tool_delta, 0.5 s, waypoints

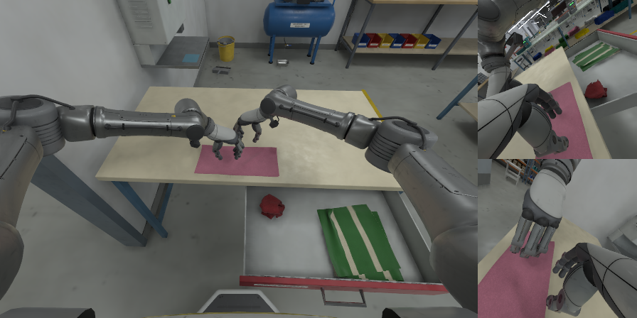R 36 581 589, 0 100 0, -95 0 31, 43, tips 14 21 134, 25 81 135, 7 81 135, -11 82 132. L -41 579 491, 1 100 0, -98 1 -21, 44, tips 14 -21 134, 25 -81 135, 7 -81 135, -11 -81 131. Base. Head 0 50. Camera 1483, 0 77 64, 100 0 0

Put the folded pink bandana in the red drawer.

R503539536500502478506t500497500i500502500m500503500r500503500 L510466536499501533506t500503500i500498500m500497501r500498500 B500500500
